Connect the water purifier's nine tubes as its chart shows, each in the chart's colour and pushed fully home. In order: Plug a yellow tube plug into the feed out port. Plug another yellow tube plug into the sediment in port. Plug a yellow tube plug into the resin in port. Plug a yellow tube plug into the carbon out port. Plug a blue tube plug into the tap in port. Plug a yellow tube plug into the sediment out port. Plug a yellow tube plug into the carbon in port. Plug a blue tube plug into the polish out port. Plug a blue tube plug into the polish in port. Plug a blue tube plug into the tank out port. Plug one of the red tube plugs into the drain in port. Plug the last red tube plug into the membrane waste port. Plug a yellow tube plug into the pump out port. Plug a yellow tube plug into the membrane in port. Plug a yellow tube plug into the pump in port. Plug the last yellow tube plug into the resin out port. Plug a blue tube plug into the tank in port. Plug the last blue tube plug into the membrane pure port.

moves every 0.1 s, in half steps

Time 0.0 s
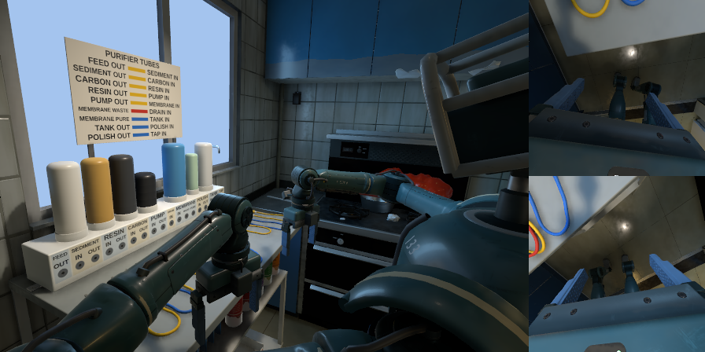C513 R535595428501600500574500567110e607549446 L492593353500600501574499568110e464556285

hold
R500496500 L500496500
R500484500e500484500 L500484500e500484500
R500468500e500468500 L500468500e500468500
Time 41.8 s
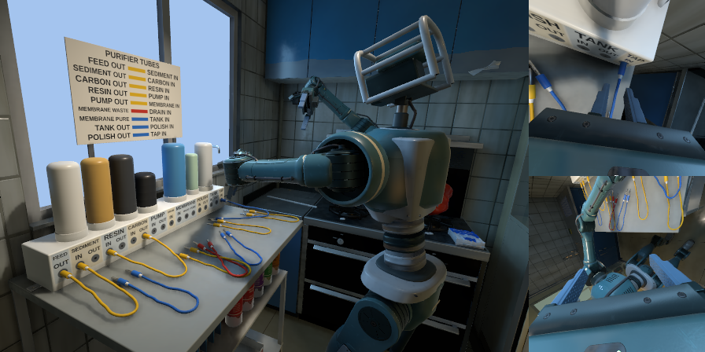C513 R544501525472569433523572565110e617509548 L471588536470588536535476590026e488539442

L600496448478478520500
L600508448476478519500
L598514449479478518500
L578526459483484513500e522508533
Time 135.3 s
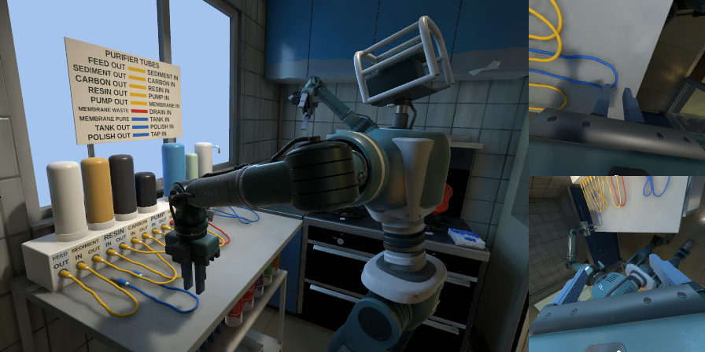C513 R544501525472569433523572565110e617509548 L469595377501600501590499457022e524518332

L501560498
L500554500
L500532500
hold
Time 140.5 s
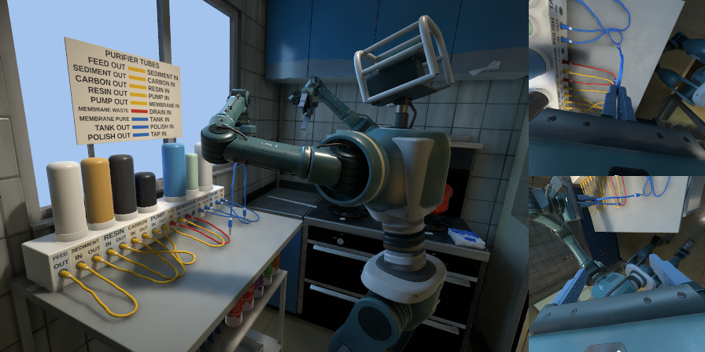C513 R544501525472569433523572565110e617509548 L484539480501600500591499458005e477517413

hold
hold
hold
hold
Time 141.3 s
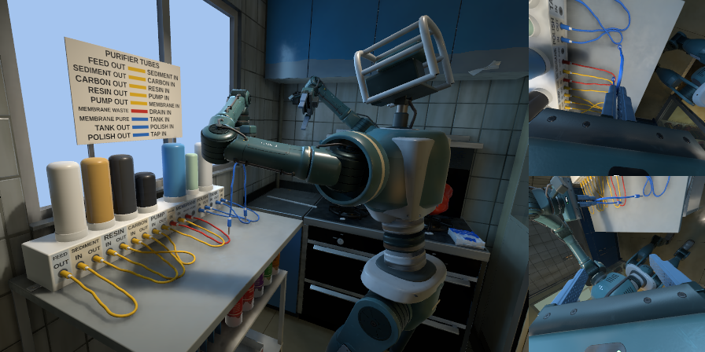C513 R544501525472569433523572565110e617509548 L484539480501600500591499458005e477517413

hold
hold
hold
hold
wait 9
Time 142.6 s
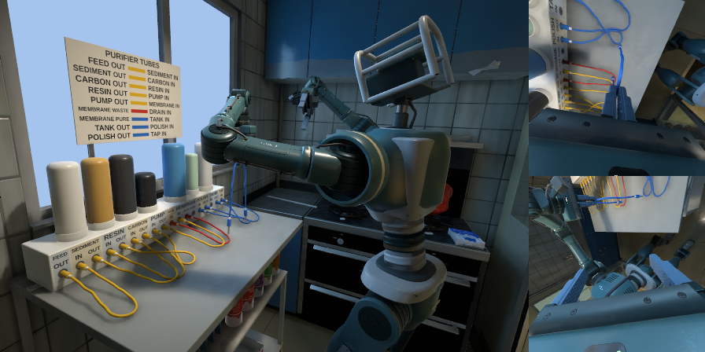C513 R544501525472569433523572565110e617509548 L484539480501600500591499458005e477517413

hold
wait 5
L503500503500508500500e501490496
L509500505500518500500e503480497
L514500509500528500500e505472498
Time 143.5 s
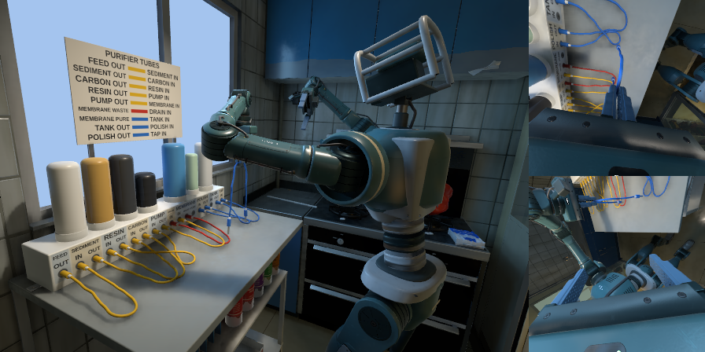C513 R544501526472569433523572565110e617509548 L485539481501600500587499450005e478515413

L518500510500536500500e506468500
L518500510500540500500e508466501
L518500510501540498500e508466501
L517500512501538498500e510466501
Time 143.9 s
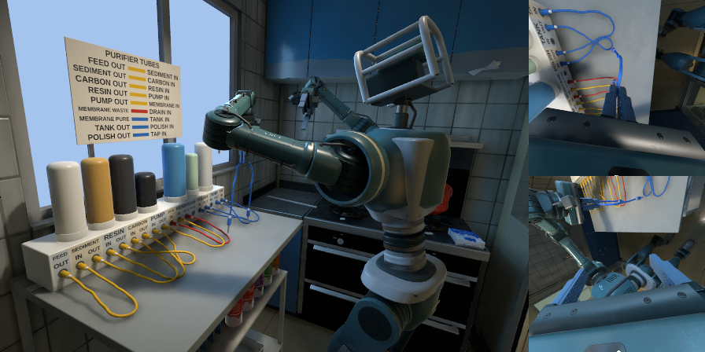C513 R544500525472569433523572565110e617509548 L489539483501600500569499428005e479508413

L517500512500540500500e508474507
L519500513500540500500e504490512
L519500513500540500500e502498513
L517500512501538498500
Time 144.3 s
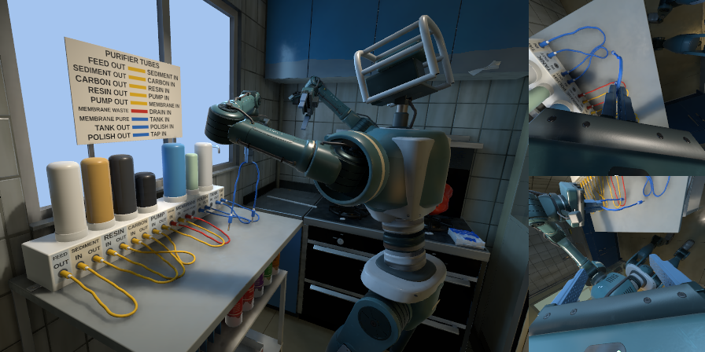C513 R544501525472569433523572565110e617508548 L493539486500600500545499411005e480505415

L517500512501538498500
L518500510500538500500
L519500511500540500500
L519500513500540500500
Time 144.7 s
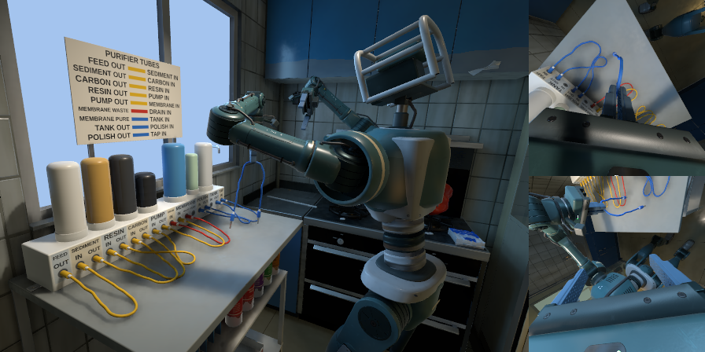C513 R544501525472569433523572565110e617509548 L497539488501600500518499402005e481505418

L516502510500538500500
L510510489500530500500
L506522464499524497500
L499538434499516497500e485522438
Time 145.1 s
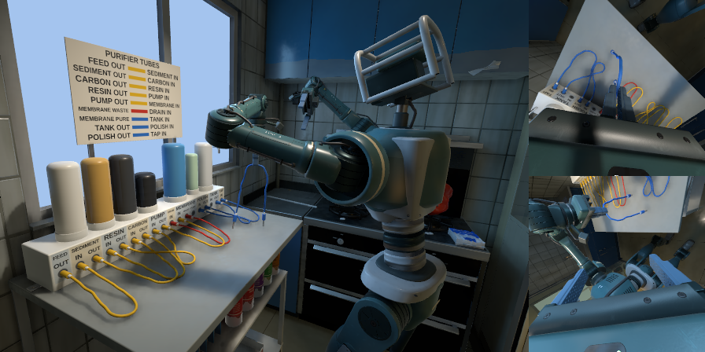C513 R544501526472569433523572565110e617509548 L499542484501600499497499400005e480508416

L496552414501512498500e486528413
L495562405501508496500
L495566405500506494500
L495570410498504493500
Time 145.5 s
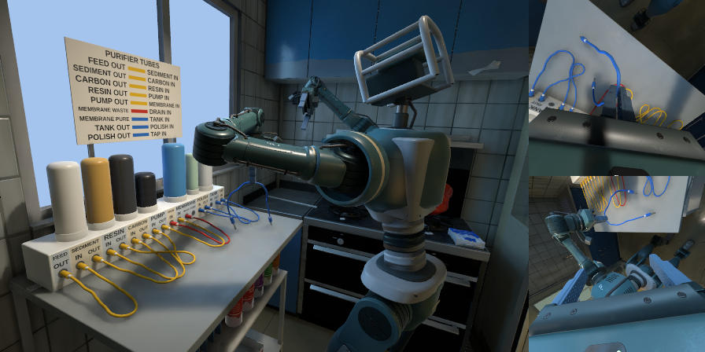C513 R544500525472569433523572565110e617509548 L497555465503600500492500400005e477515396

L496572412499502491500
L495574416499500491500
L496574420499500491500
L496576425499500491500
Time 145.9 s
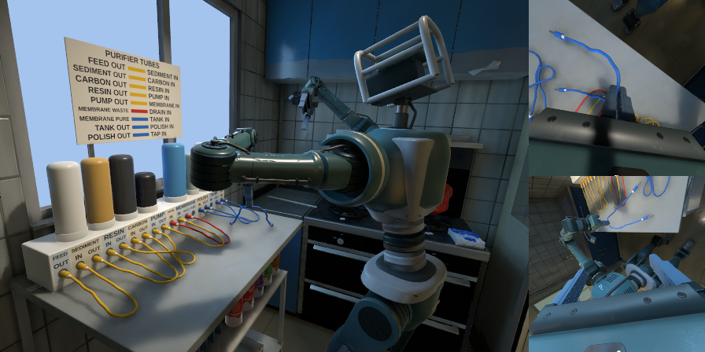C513 R544500525472569433523572565110e617509548 L495571447509600499491500400005e480524376

L497578429499500491500
L498580434499500491500
L496578437499500491500
L496576444499500491500
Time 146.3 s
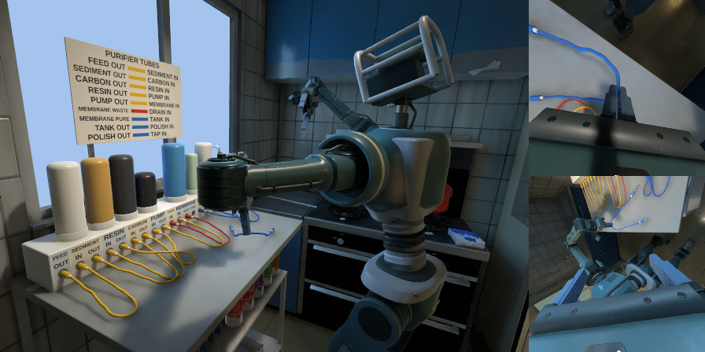C513 R544501525472569433523572565110e617509548 L494588434516599498491500400005e488529361

L498572451498500493500
L499562460499500496500
L498554468499500496500
L498546474
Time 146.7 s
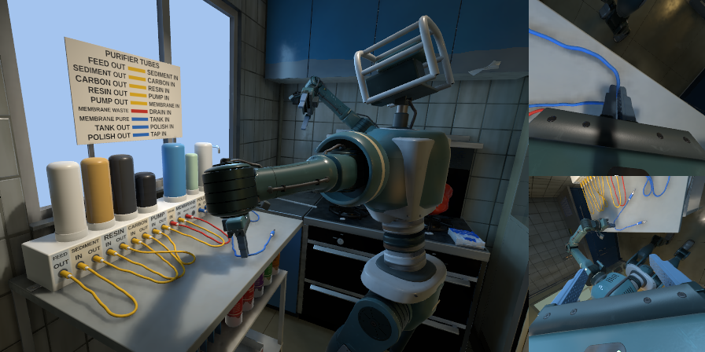C513 R544501525472569433523572565110e617509548 L494601426519598497491499400005e492530355

L499538478499500497515
L498522487501500498500
hold
hold
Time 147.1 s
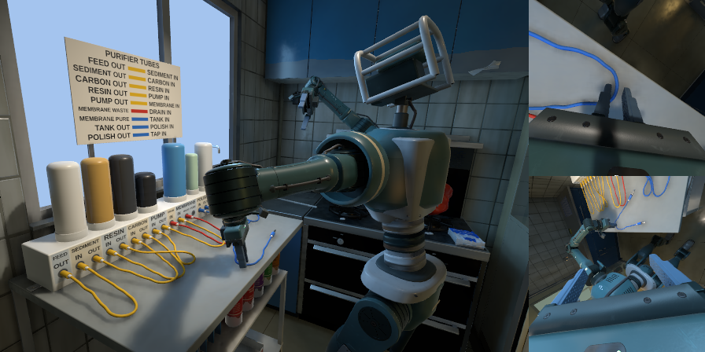C513 R544501525472569433523572565110e617509548 L493605423520598498491500400020e493530354

L502496501
L501474503
L502452507
L502442511
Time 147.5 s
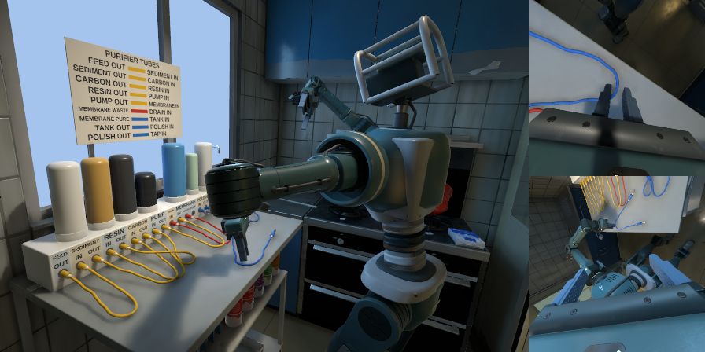C513 R544501525472569433523572565110e617509548 L494598424520598498491500400020e494529353

L506446515
L503466510
hold
L500498500
hold
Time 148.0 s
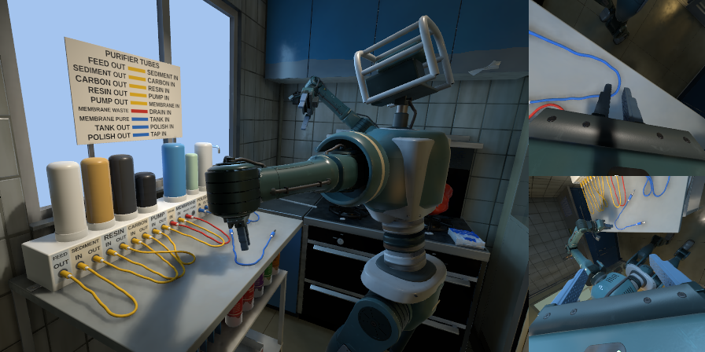C513 R544501525472569433523572565110e617509548 L494592426520598498491500400020e493529353

L501500503500498500506
L507502515499488497500
L514502532500476494500
L523502557501456490500
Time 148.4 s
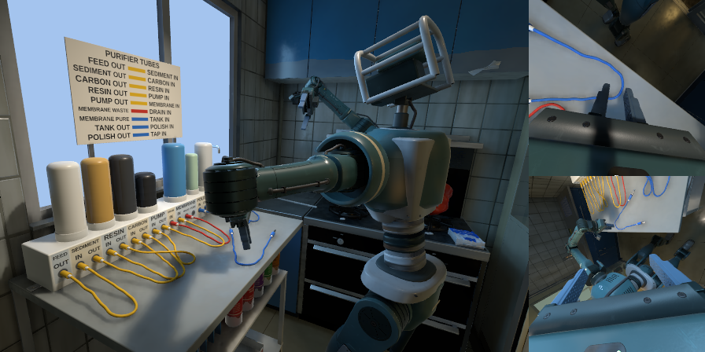C513 R544501525472569433523572565110e617509548 L496593429523597499500500400026e492529356

L531502574501440485500
L538502587503434484500
L539500590505432485500
L539500590509430486500e477500536
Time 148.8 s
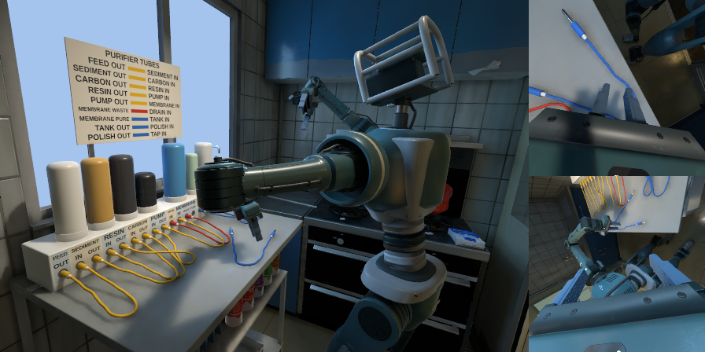C513 R544501526472569433523572565110e617509548 L503593446530594514543499410026e486531364

L537502589511430487500
L535500588513432487500
L535502584512434489500
L528500567511448493500
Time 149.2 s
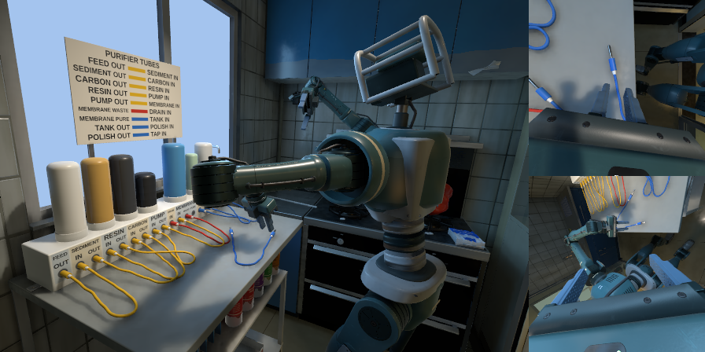C513 R544501525472569433523572565110e617509548 L511593464527590535581499441026e482532372

L520500545508464494500
L509498522505480498500
hold
L500500500
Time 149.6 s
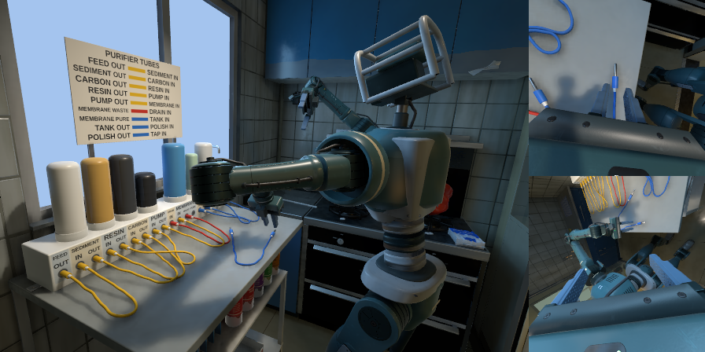C513 R544501525472569433523572565110e617509548 L514593470522588543590499456026e481533376

hold
L502504501
L504524508502500501500
L507546517
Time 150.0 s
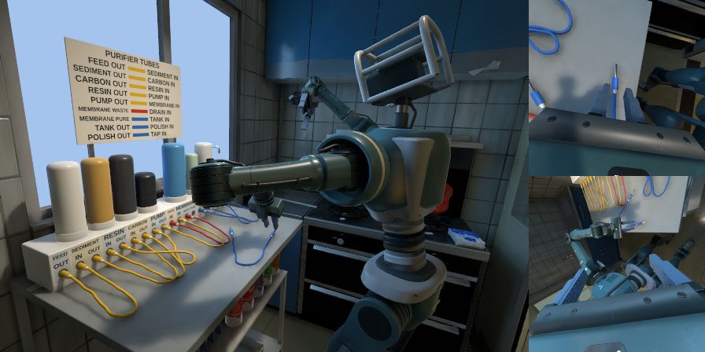C513 R544501525472569433523572565110e617509548 L515596471522587544590500456026e480533377

L507554515503500499500
L504548508e496512518
L502530501
hold
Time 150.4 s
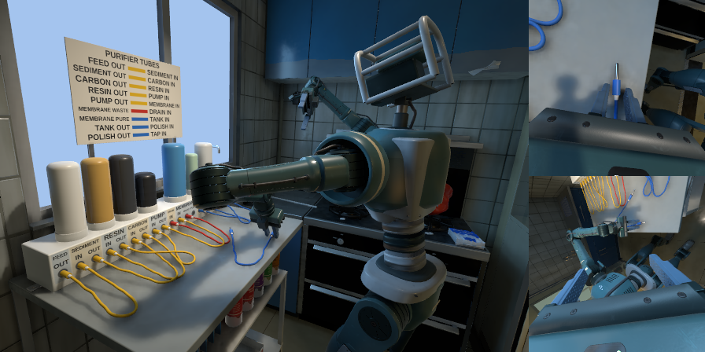C513 R544501525472569433523572565110e617509548 L515604473522587545590500456026e479536381

hold
L500500500500500500474
hold
hold
hold
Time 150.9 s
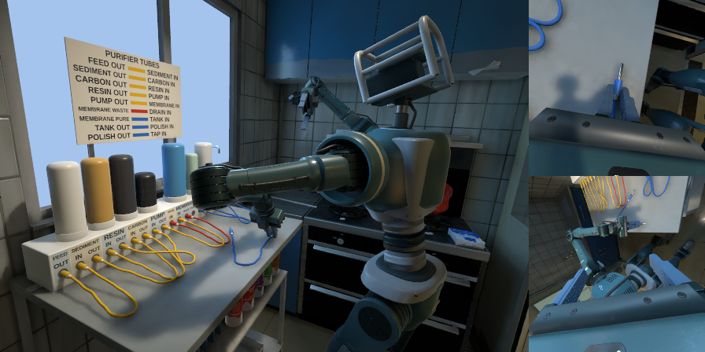C513 R544501525472569433523572565110e617509548 L515604473522587545590500456013e479536381

hold
hold
hold
hold
L499474502
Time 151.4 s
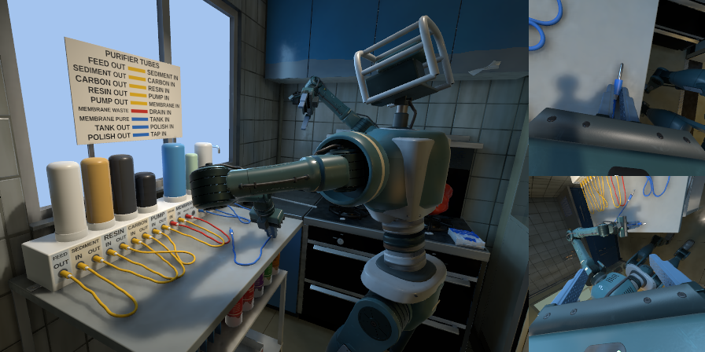C513 R544501525472569433523572565110e617509548 L515604473522587544590500456012e479536381

L496444505
L481410525499492502500
L462394548499484502500
L444400576500476500500
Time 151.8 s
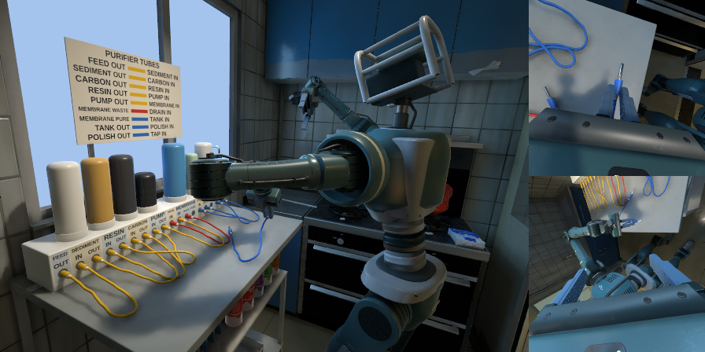C513 R544500525472569433523572565110e617509548 L510585480518587546593500463012e479532382

L429420596500470500500e481470574
L418448609500466500500e485476588
L413472616501464503500e489486598
L411502617501462503500e496496602
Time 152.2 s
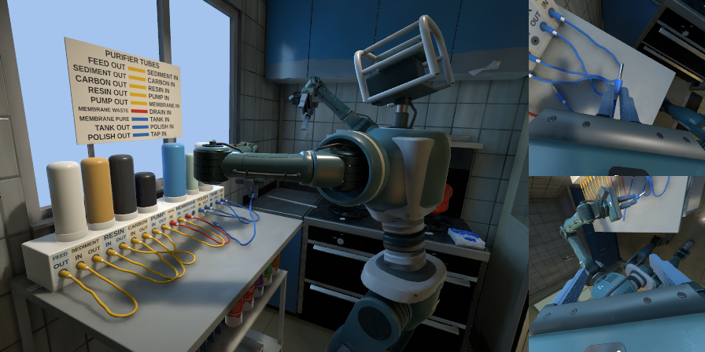C513 R544501526472569433523572565110e617509548 L494575503507587549599499486012e476527400

L412526615501462503500
L419554607502464501500
L426574597501464503500
L437576573501462503500
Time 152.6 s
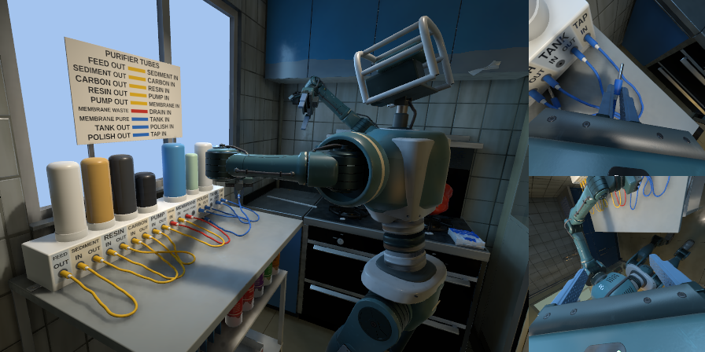C513 R544501525472569433523572565110e617509548 L478586525494587549599499513012e478531421

L448562546501456503500e517522555
L461538510501442503500e510502533
L472516484501430503500
L476504471499424502500
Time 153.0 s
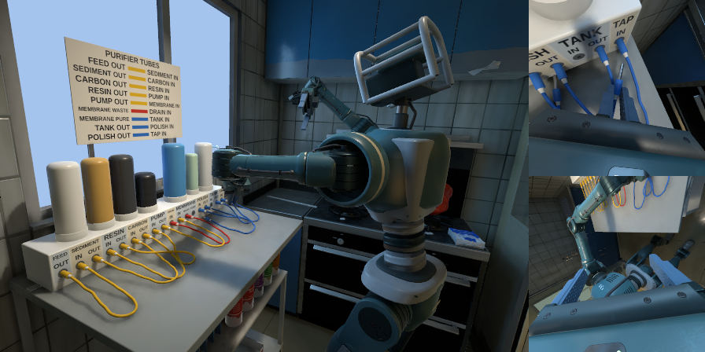C513 R544501526472569433523572565110e617509548 L471593527473587542584500554012e481533429

L477500469499424502500
L474504472499426502500
L469508479500432500500
L462518493500454500500e514506528
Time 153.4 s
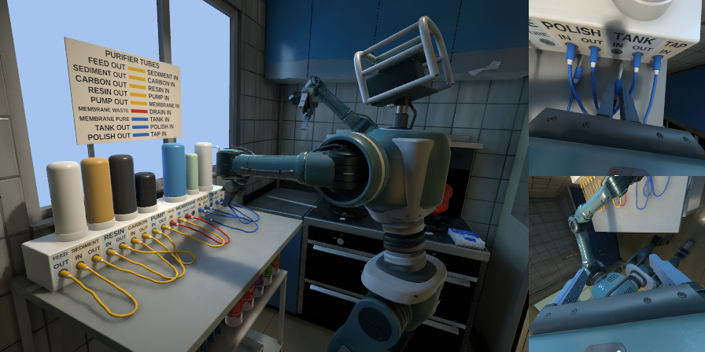C513 R544500525472569433523572565110e617509548 L465594522456587524548500588012e483533434

L460526505500478500500e512508525
L473520505500492500500
L490508503
hold
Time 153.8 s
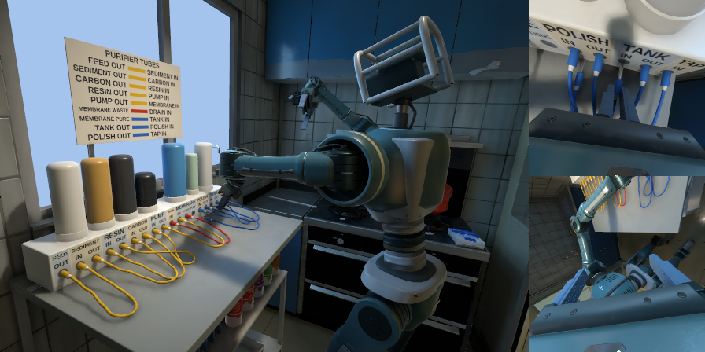C513 R544501525472569433523572565110e617509548 L460597523455587521542500591012e485535438

hold
L492500504
L485500507497500501500
L475498512
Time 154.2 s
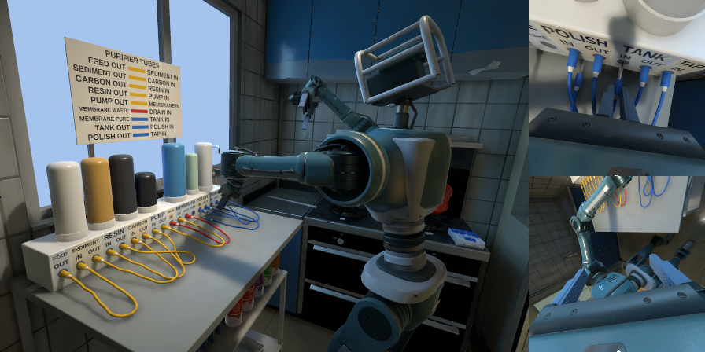C513 R544500525472569433523572565110e617509548 L460597523456588519542502591012e485535439

L458498517501502504500
L443496525506502508500
L431494529508502513500
L431494529
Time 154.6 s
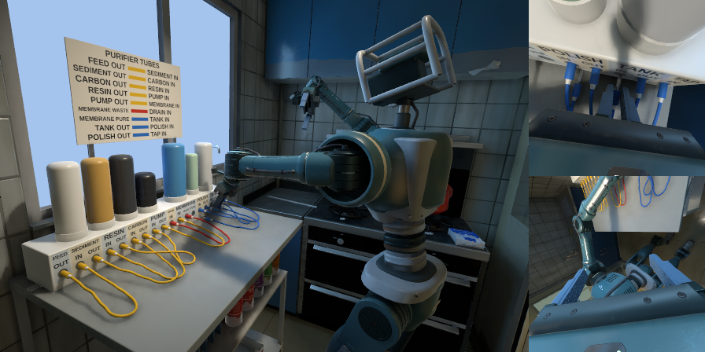C513 R545500525472569433523572565110e617509548 L453596526454587520542502591013e487536442

L446498522
L471502511
hold
hold
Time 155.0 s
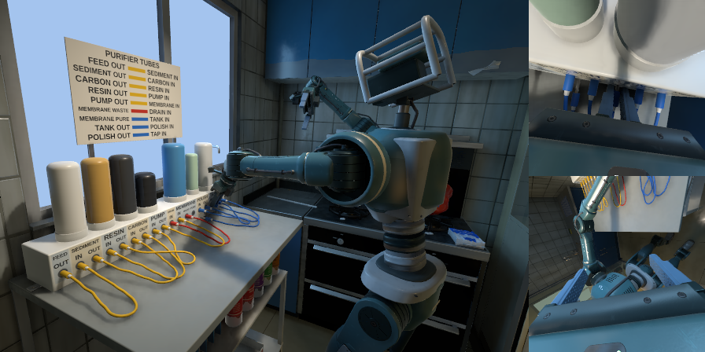C513 R545500525472569433523572565110e617509548 L451596527454587520543502590012e488536444

L488504504503500503500
L500506500503500499500
L503508499
L503508499500500500510
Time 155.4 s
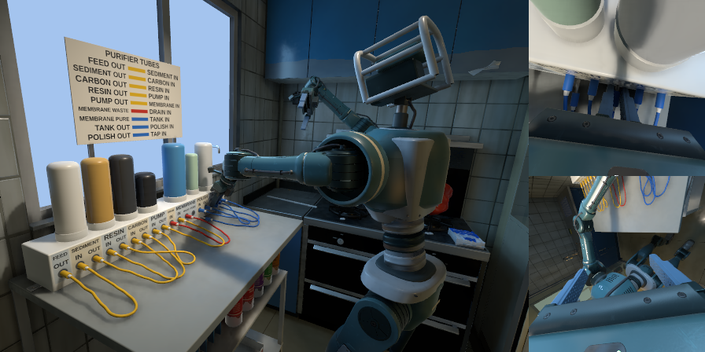C513 R544501526472569433523572565110e617509548 L451596527455587521543501590012e487536443

L501508498498500499509
L500504500
hold
L503500499
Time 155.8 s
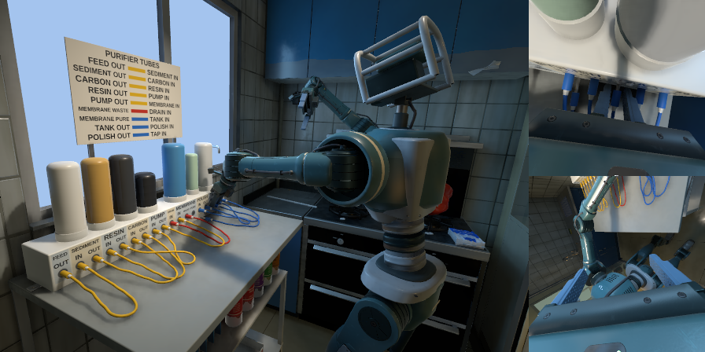C513 R544501525472569433523572565110e617509548 L452597527455587520543501590021e488536443

L512504496
L522510491
L518508491
hold
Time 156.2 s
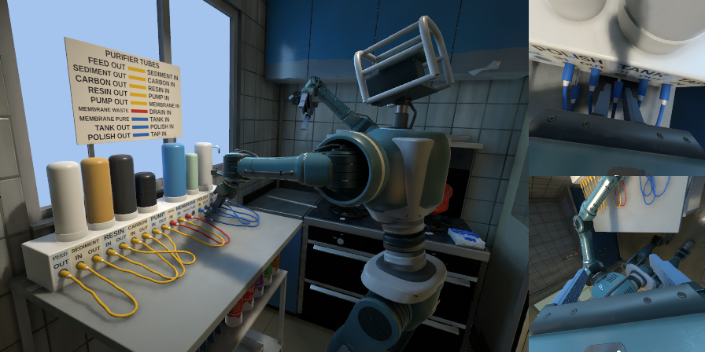C513 R544500525472569433523572565110e617509548 L455598525455587520543502590021e487537441

L500500500
L499500502500500500479
hold
hold
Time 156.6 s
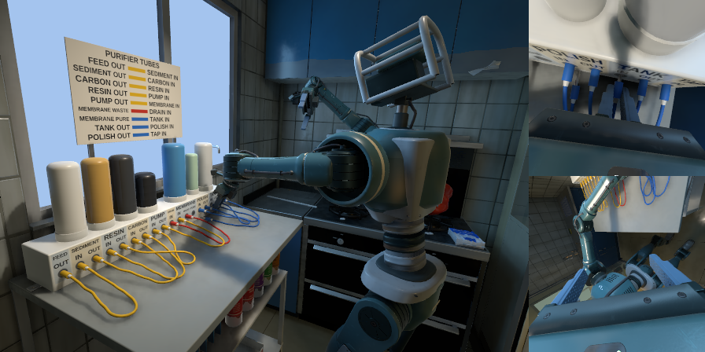C513 R544501525472569433523572565110e617509548 L455598525455587520543502590013e487537441

hold
L497500501
L487500506501500503500
L473498512502500505500
L460498518504500506500e509496516
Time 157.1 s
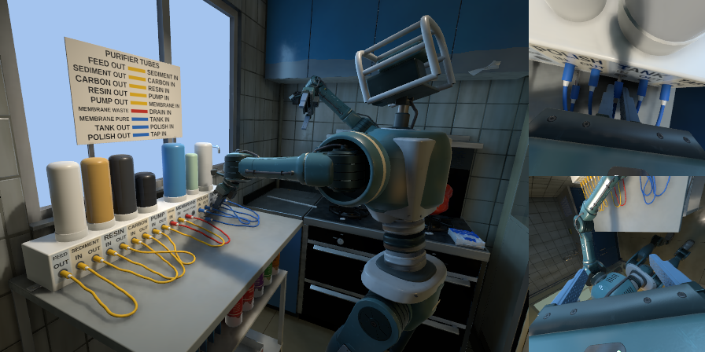C513 R545500525472569433523572565110e617509548 L454598525455587519542502591012e487537442

L450498521
L456498519
L468498514504502508500
hold
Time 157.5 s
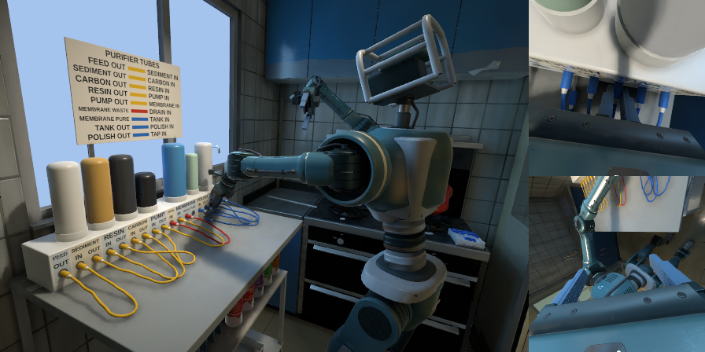C513 R545500525472569433523572565110e617509548 L452598527455587519542502591012e489537444

hold
hold
hold
hold
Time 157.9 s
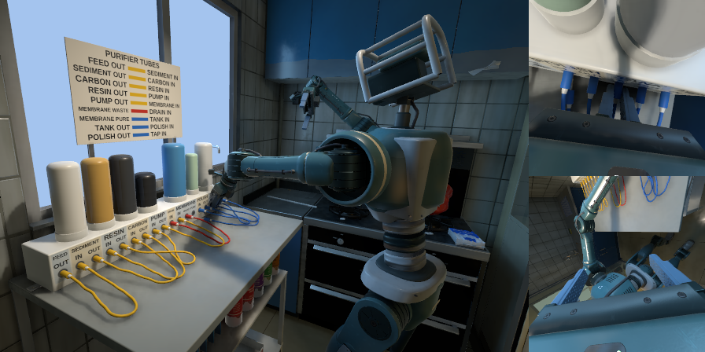C513 R545500525472569433523572565110e617509548 L452598527455587519542502591012e489537444

hold
hold
hold
hold
